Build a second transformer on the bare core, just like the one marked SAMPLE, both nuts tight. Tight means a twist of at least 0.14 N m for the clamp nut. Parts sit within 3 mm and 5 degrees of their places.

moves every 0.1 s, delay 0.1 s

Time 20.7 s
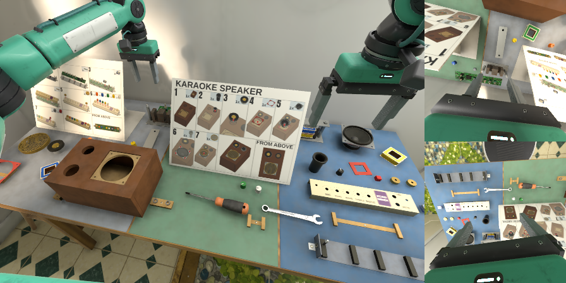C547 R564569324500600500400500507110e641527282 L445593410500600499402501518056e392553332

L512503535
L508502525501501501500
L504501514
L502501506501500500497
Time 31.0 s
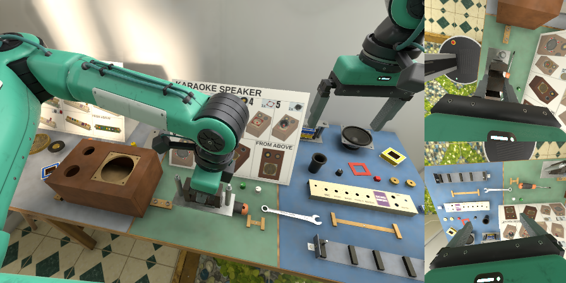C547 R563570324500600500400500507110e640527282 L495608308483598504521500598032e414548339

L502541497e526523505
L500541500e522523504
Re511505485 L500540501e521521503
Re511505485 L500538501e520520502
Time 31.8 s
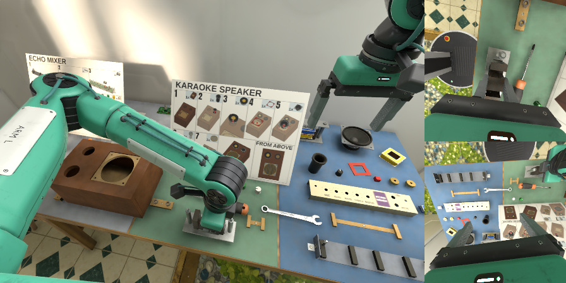C547 R563570324500600500400500507110e641527282 L497640306483599504521500598032e420566341

L500503501e516501502
L500502501e516500502
Le516499502
hold
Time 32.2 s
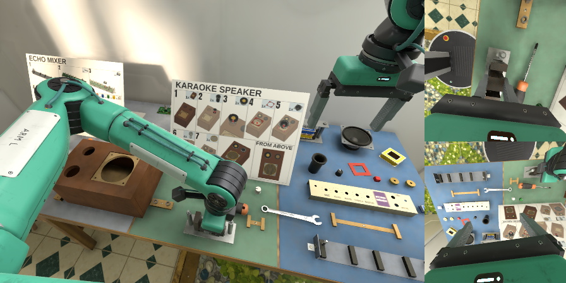C547 R563570324500600500400500507110e641527282 L497643306483599504521500598032e420568341

hold
hold
R506504505500502500500 L498506501500500500518
R515509508500505500496 L498505501
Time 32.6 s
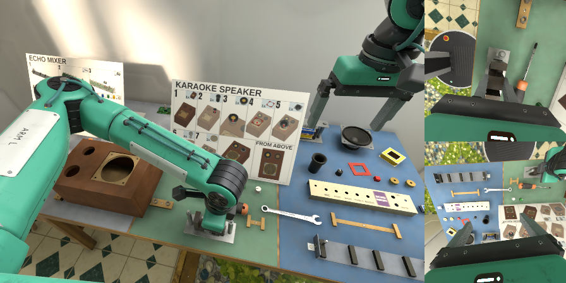C547 R563570324500600500400500507110e641527282 L497642306483598504522500598032e420568341

R527515513500508500500 L498496501
R536518516500510500500 L499482501
R542521518500512500497 L499467501
R544522519500513499494e521521466 L499455501e512468503
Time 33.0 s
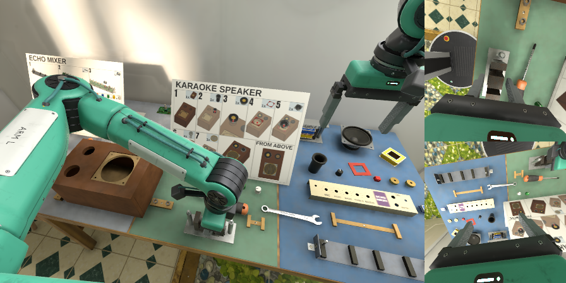C547 R572574328499600500401499516106e646533277 L497640306483598504522500598050e420566341

R544523520500513499500e518519468 L499448501e512462502
R544522520500513499497e517519469 L498446502
R545523520500513500500e515519471 L493446504
R545523520500513500500 L485449506499500499500
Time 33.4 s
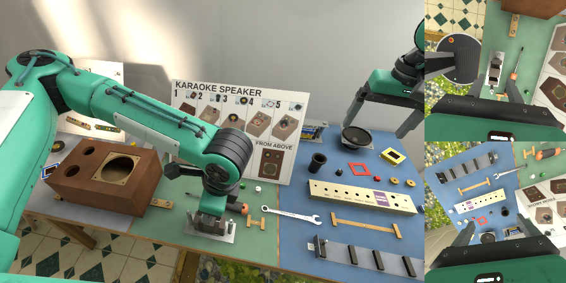C547 R593584337500600500407500536097e651539270 L497617306483599504522500598050e418553341

R544523520500513499500 L471460511
R544522520500513499495 L459472516499499498500
R544522520500513499500 L450486520499500497500
R545522520500513499497 L447495521499500497500
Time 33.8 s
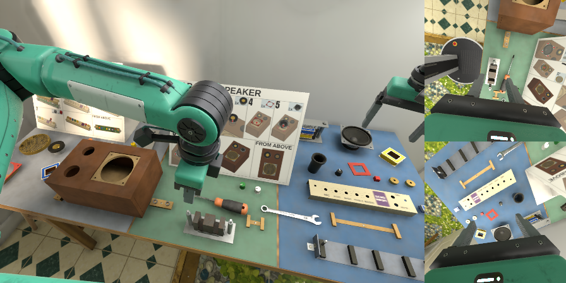C547 R612593345499600499415500553092e653545266 L486600309485599503521500598050e402544335

R545522520500513499500e505508488 L446501521499500498500
R545523520501513499497e504507491 L447502521499500498500
R545523521501513499500e502506496 L447502521500500498500
R545523521500513499497 L446501521500500498500
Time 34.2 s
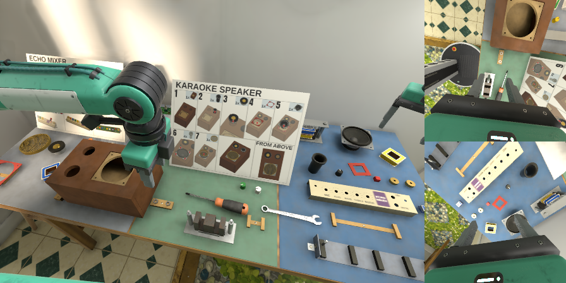C547 R632603353499600499427500569086e654548266 L464598317490599502522500598050e374548321

R544522521500512499500 L446501521499500498500e463502462
R542524519501512499500 L447501521499500497500
R537530517501511499500 L447502521
R531535514501509499497 L447502521500500498500
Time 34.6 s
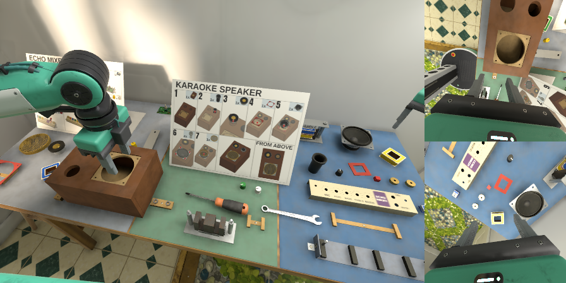C547 R651612361500600499441500581083e652550271 L442598325494600501522500598050e354552300

R522539512500506500500 L447502521499500497500
R514541509500504500500 L447502521499499497500
R507542506501502499500 L449502520500499498500
R502541503501501499500 L453502518500500498500
